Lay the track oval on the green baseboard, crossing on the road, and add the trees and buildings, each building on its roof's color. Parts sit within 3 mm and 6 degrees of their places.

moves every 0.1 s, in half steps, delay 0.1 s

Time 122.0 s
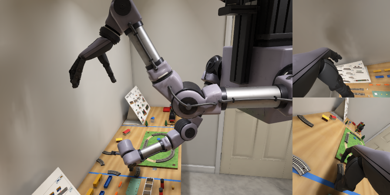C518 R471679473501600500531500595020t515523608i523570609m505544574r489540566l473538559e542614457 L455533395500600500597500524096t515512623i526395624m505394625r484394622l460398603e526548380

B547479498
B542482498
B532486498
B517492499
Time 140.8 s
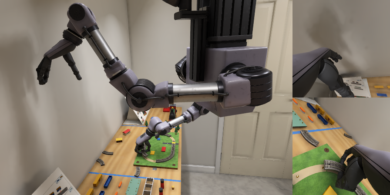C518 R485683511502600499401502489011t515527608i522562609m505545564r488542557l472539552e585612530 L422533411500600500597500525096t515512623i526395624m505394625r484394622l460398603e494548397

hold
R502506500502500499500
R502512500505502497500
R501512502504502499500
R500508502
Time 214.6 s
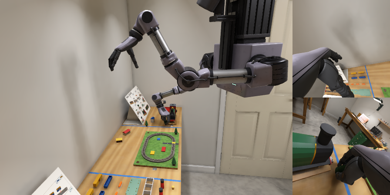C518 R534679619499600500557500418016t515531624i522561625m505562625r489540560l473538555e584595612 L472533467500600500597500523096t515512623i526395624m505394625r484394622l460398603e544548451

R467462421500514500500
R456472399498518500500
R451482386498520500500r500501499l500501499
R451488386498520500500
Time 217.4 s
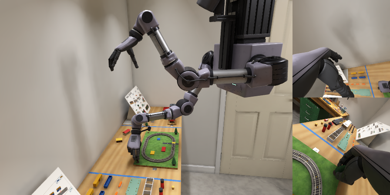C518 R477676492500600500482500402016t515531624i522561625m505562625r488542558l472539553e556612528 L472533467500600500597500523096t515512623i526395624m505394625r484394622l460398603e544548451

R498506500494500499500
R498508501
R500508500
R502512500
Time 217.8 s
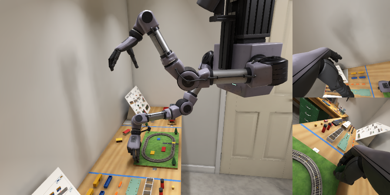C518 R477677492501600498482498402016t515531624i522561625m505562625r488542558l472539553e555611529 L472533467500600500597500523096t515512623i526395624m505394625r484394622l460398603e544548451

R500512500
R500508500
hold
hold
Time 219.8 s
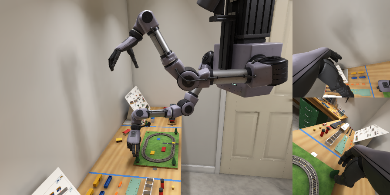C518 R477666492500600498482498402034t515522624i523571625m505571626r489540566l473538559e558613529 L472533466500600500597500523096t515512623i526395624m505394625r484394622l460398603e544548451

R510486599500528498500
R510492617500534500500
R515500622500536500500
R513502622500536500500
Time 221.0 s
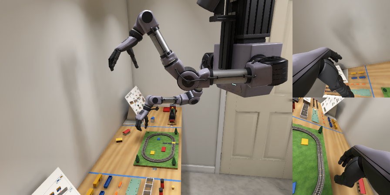C518 R485663566500600499420499440034t515522624i523571625m505571626r489540566l473538559e584614590 L472533467500600500597500523096t515512623i526395624m505394625r484394622l460398603e544548451

R512510626502536500500
R512512626502536500500
R512512624502536500500
R512514618500536500500
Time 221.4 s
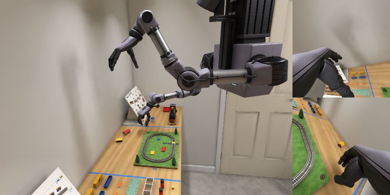C518 R488666593500600499407499464034t515522624i523571625m505571626r489540566l473538559e590602607 L472533467500600500597500523096t515512623i526395624m505394625r484394622l460398603e544548451

R512516608500532500500
R508514588502526500500
R508516563502518500500
R504514538502512500500
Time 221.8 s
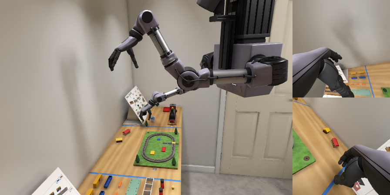C518 R490669616500600499401500487034t515522624i523571625m505571626r489540566l473538559e591595614 L472533467500600500597500523096t515512623i526395624m505394625r484394622l460398603e544548451

R502510517
hold
hold
hold
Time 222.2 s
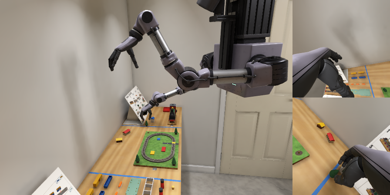C518 R491671621499600500400499492034t515522624i523571625m505571626r489540566l473538559e591595614 L472533466500600500597500523096t515512623i526395624m505394625r484394622l460398603e544548451

R500500500
R500502500
R500518500
R500534500
R500542500500500498500
R498540500
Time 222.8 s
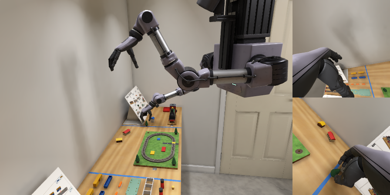C518 R491675621500600500400500492034t515522624i523571625m505571626r489540566l473538559e591598611 L472533467500600500597500523096t515512623i526395624m505394625r484394622l460398603e544548451

R499532498
R502520500
R502510500
hold
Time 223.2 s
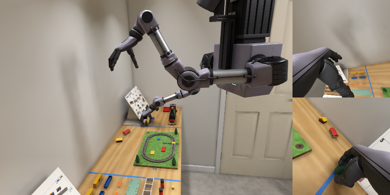C518 R491681621500600500400500492034t515522624i523571625m505571626r489540566l473538559e588602607 L472533466500600500597500523096t515512623i526395624m505394625r484394622l460398603e544548451

hold
hold
R500502500t500501501i500498500m500498500
Rt500504501i499494500m500494500
Rt500508500i499491500m500491500
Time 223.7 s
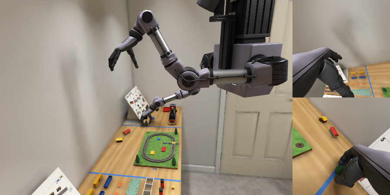C518 R491682621500600500400500492034t515522624i523571625m505571626r489540566l473538559e588603606 L472533467500600500597500523096t515512623i526395624m505394625r484394622l460398603e544548451

Ri499494500m500494500
Rt500506500i499494500m500494500
Rt500504500m500496500
Rt500500499i500498499m500499499
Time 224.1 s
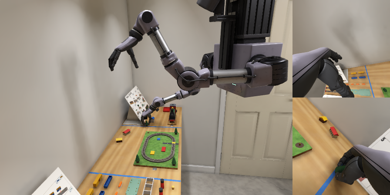C518 R491682621500600500400500492018t515530625i522562626m505563626r489540566l473538559e588603606 L472533467500600500597500523096t515512623i526395624m505394625r484394622l460398603e544548451

Rt500505498i500497499m500498498r500500499l500500499
Rt500508498i500497499m500497498r500500497l500500497
R500498500
R500486500i500497499m500496499r500500497l500500498
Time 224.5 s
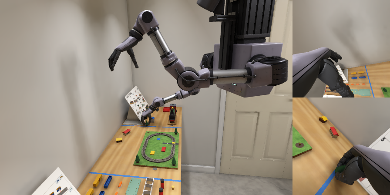C518 R491682621500600500400500492016t515530624i522561625m505562625r489540565l473538558e588603606 L472533467500600500597500523096t515512623i526395624m505394625r484394622l460398603e544548451

R499474498r500500497l500500498
R501472478t501506498l500500498
R505476452r500500497l500500498
R508484428
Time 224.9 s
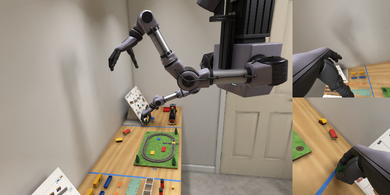C518 R491678619500600500400500492016t515531624i522561625m505562626r489540561l473538555e590601609 L472533467500600500597500523096t515512623i526395624m505394625r484394622l460398603e544548451

R508488414r500501498l500501498
R509492408
R511496410
R508500420r500501499l500501499
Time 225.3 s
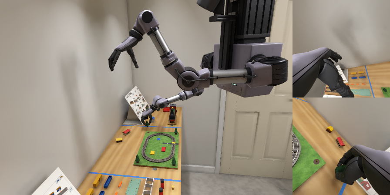C518 R492675602500600500400500492016t515531624i522561625m505562626r488541558l473538553e596605605 L472533466500600500597500523096t515512623i526395624m505394625r484394622l460398603e544548451

R505504433
R505506452
R503508470
R501506488
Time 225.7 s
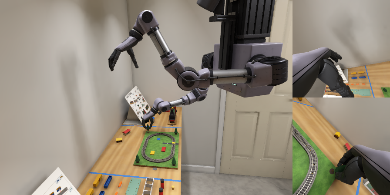C518 R494675587500600500400500492016t515531624i522561625m505562626r488542558l472539552e598613596 L472533466500600500597500523096t515512623i526395624m505394625r484394622l460398603e544548451

R499502496
hold
hold
R500502500497500503500
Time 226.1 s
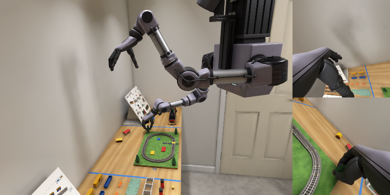C518 R494676585500600500400500492016t515531624i522561625m505562626r488542557l472539552e599614594 L472533467500600500597500523096t515512623i526395624m505394625r484394622l460398603e544548451

R500506498495500505500
R500510498
R500510498
R500510500
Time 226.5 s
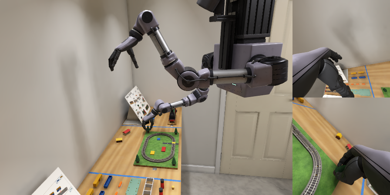C518 R494677585498600498400498492016t515531624i522561625m505562626r488542557l472539552e599614594 L472533467500600500597500523096t515512623i526395624m505394625r484394622l460398603e544548451

R500512500
hold
hold
hold
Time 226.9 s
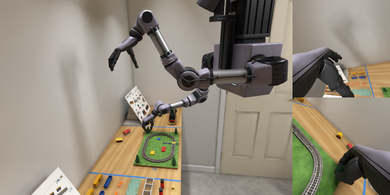C518 R494679585498600498400498492016t515531624i522561625m505561625r488542557l472539552e599615593 L472533466500600500597500523096t515512623i526395624m505394625r484394622l460398603e544548451

Rt501505499
R500498500t500502500i500499500m500499500
Rt500499500i500501500m500501500
hold
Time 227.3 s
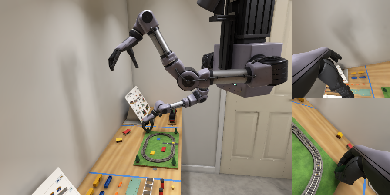C518 R494679585498600498400498492017t515530624i522561625m505562626r488542557l472539552e599615593 L472533467500600500597500523096t515512623i526395624m505394625r484394622l460398603e544548451

Rt500499500i500501500m500501500
Rt500499500i500501500m500501500
Rt500497500i500503500m500503500
Rt500493500i501508500m500508500r500499502l500499502
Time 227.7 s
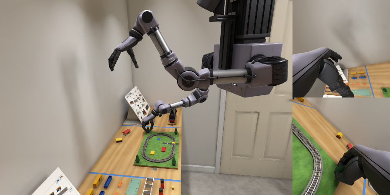C518 R494679585498600498400498492019t515529624i522563625m505563626r488542557l472539552e599615593 L472533467500600500597500523096t515512623i526395624m505394625r484394622l460398603e544548451

Rt500490500i501511500m500511500r500499505l500499504
R500496500t500492500i501510500m500509500r500499506l500499505
R500470500t500496500r500499505l500499505
R501444504r500499503
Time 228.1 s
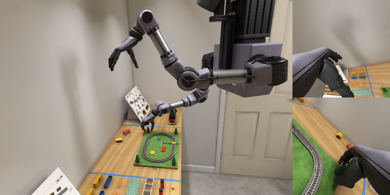C518 R494678585498600498400498492040t515519624i523574625m505574626r489541563l473538557e599615593 L472533466500600500597500523096t515512623i526395624m505394625r484394622l460398603e544548451

R503442521500504500500r500500502
R508456543500508500500l500500501
R513472569500514500500r500500501
R515484588500518498500
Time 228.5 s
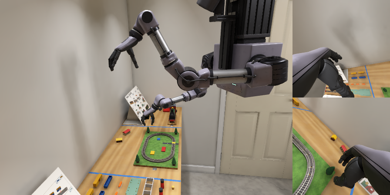C518 R495667591498600498400498496042t515518624i523576625m505575626r489540566l473537559e600607603 L472533467500600500597500523096t515512623i526395624m505394625r484394622l460398603e544548451

R517494596500520498500
R518500599500520498500
R519506597502520499500
R518508599502520500500
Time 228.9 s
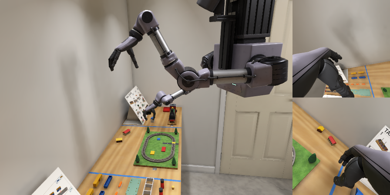C518 R499666612499600499401499511042t515518624i523576625m505575626r489540566l473538559e601592617 L472533466500600500597500523096t515512623i526395624m505394625r484394622l460398603e544548451

R517512594500518500500
R518514592500518498500
R515516584502518499500
R513518569502514499500
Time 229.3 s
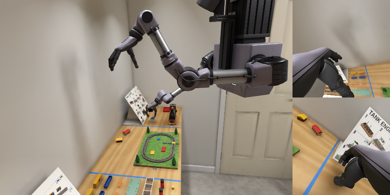C518 R503669632500600499403500525042t515518624i523576625m505575626r489540566l473538559e600584622 L472533467500600500597500523096t515512623i526395624m505394625r484394622l460398603e544548451

R508518547500510500500
R504516528500506500500
R503510513
hold
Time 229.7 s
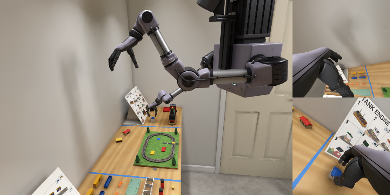C518 R504672641500600499405500531042t515518624i523576625m505575626r489540566l473538559e599586621 L472533466500600500597500523096t515512623i526395624m505394625r484394622l460398603e544548451

hold
hold
R502528500502502500500
R502552500
R503550497
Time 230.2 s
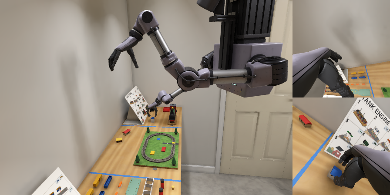C518 R505674642500600500405500532042t515518624i523576625m505575626r489540566l473538559e600589619 L472533467500600500597500523096t515512623i526395624m505394625r484394622l460398603e544548452

R500532500
R500516502
hold
hold
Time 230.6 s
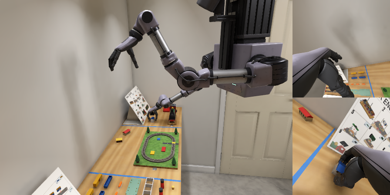C518 R505682642500600500405500532042t515518624i523576625m505575626r489540566l473538559e598597613 L472533466500600500597500523096t515512623i526395624m505394625r484394622l460398603e544548451

R500500500
hold
Rt500503500i500496500m500496500
Rt500507500i499493500m500492500
R500502500t500510500i499490500m500490500
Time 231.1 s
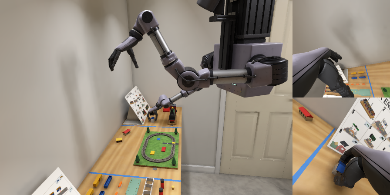C518 R505682642500600500405500532038t515520624i523573625m505573626r489540566l473538559e598597613 L472533467500600500597500523096t515512623i526395624m505394625r484394622l460398603e544548451

Rt500509500i500495500m500494499
Rt500503500i500495500m500496499
Ri500498499
Rt501507498i500495499m500495499r500500498l500500498
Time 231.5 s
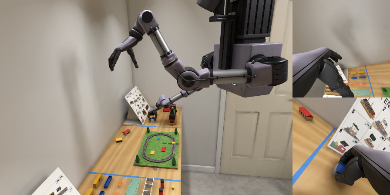C518 R505682642500600500405500532026t515526625i522567626m505566626r489540566l473538559e598597613 L472533467500600500597500523096t515512623i526395624m505394625r484394622l460398603e544548451

Rt502514496i500494498m500493497r500500497
Rr500500497l500500497
Rt501514496i499492498m500492497r500500497
R500492500r500500497l500500498
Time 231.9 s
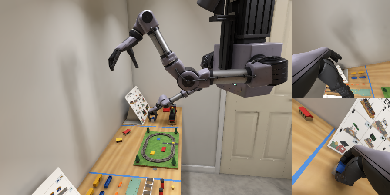C518 R505682642500600500405500532024t515527624i522566625m505565625r489540563l473538557e598597613 L472533467500600500597500523096t515512623i526395624m505394625r484394622l460398603e544548451

R500480500r500500497l500500498
R501468488
R502464464500498498500m500493498r500501497l500501498
R507468436500496498500
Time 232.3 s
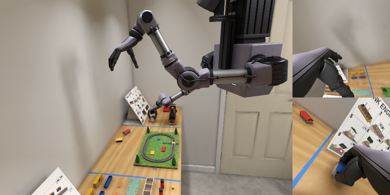C518 R505677640500600501405500532023t515527624i522565625m505565625r489540559l473538554e600593616 L472533467500600500597500523096t515512623i526395624m505394625r484394622l460398603e544548451

R508476412500496500500r500501498l500501498
R511484400498496500500
R512488394498494500500r500501499l500501498
R512490396498494500500
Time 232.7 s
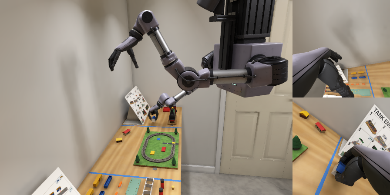C518 R507672620500600501404500529023t515527624i522565625m505565625r488541557l473539552e605591618 L472533466500600500597500523096t515512623i526395624m505394625r484394622l460398603e544548451

R510494394498494500500
R509496397500494500500
R512498394500494500500
R512500394498494500500
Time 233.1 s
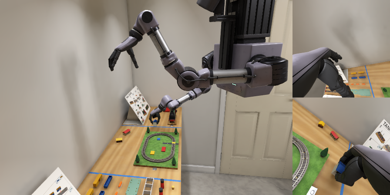C518 R509671598500600501403500525023t515527624i522565625m505565625r488542556l472539551e611601609 L472533467500600500597500523096t515512623i526395624m505394625r484394622l460398603e544548451

R510504394
R510506394500496500500
R510510394500494500500
R510514402500494500500
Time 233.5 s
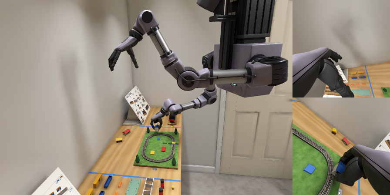C518 R512672575500600501402500522023t515527624i522565625m505565625r488542556l472539551e616616588 L472533467500600500597500523096t515512623i526395624m505394625r484394622l460398603e544548451

R509520416498494500500
R506522440
R504522464
R502516484
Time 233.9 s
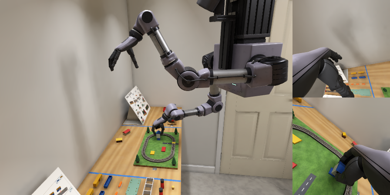C518 R513676558500600500402500519023t515527624i522565625m505565625r488542556l472539551e618624565 L472533466500600500597500523096t515512623i526395624m505394625r484394622l460398603e544548451

R501510496
hold
R500500500
hold
R500500500500496500500
R498504501500492500500
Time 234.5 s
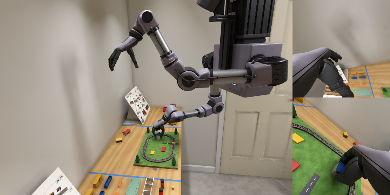C518 R513678557500600500402500518023t515527624i522565625m505565625r488542556l472539551e619625562 L472533467500600500597500523096t515512623i526395624m505394625r484394622l460398603e544548451

R497506503500492502500
R500508502
R501508502
R500508500
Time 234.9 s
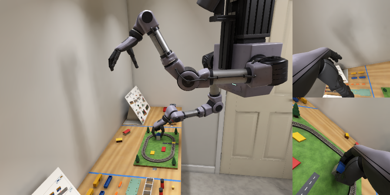C518 R513679558499600500401499514023t515527624i522565625m505565626r488542556l472539551e619625564 L472533467500600500597500523096t515512623i526395624m505394625r484394622l460398603e544548451

hold
R500504500
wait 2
R500496500
R500488500
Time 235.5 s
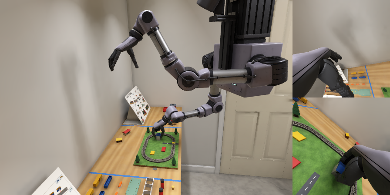C518 R513679558499600500401499514023t515526624i522565625m505564625r488542556l472539551e619625564 L472533467500600500597500523096t515512623i526395624m505394625r484394622l460398603e544548451

R500486500
R500492500
hold
hold
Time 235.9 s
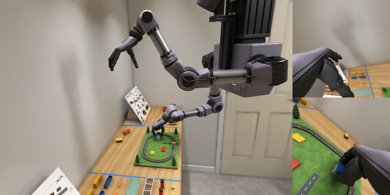C518 R513677558499600500401499514023t515526624i522565625m505564625r488542556l472539551e619625564 L472533467500600500597500523096t515512623i526395624m505394625r484394622l460398603e544548451

R500502500
R500504502500502498500
R498508500
R498508500
R500508500
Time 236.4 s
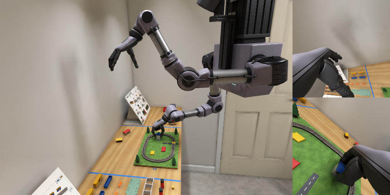C518 R513678558500600500401500515023t515526624i522565625m505564625r488542556l472539551e618625564 L472533467500600500597500523096t515512623i526395624m505394625r484394622l460398603e544548451

R500508502
R500504500
hold
hold
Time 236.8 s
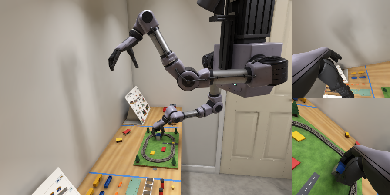C518 R513679558500600500401500515023t515526624i522565625m505564625r488542556l472539551e618625563 L472533466500600500597500523096t515512623i526395624m505394625r484394622l460398603e544548451

Rt501511498i500496499m500495499r500501499l500501500
R500500500t500504500i500499500m500498500r500501500
Rt500499500i500501500m500501500r500499500l500499500
Rr500499501l500499500
Ri500501500
Rt500499500i500501500m500501500
Rt500497500i500503500m500503500
R500494500t500493500i501507500m500509500r500499502l500499502
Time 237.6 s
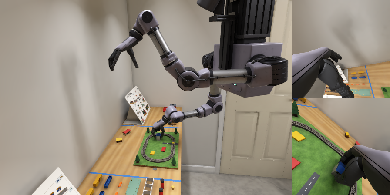C518 R513679558500600500401500515027t515524624i522567625m505566626r488542557l472539551e618625563 L472533467500600500597500523096t515512623i526395624m505394625r484394622l460398603e544548451

R500468500t500493500i501509500m500510500r500499505l500499504
R499442504t500496500r500499505l500499505
R492434517500502500500r500499506l500499505
R486440534500506500500l500499504
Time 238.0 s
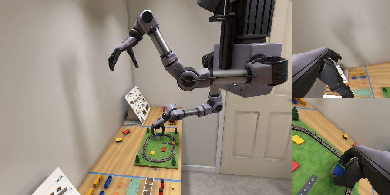C518 R513673558500600500401500515044t514517624i523575625m505576626r489541561l473538555e618625565 L472533466500600500597500523096t515512623i526395624m505394625r484394622l460398603e544548451

R477452564500512500500r500500503
R469468591500518500500
R463482604502520500500l500500501
R461494604502518500500
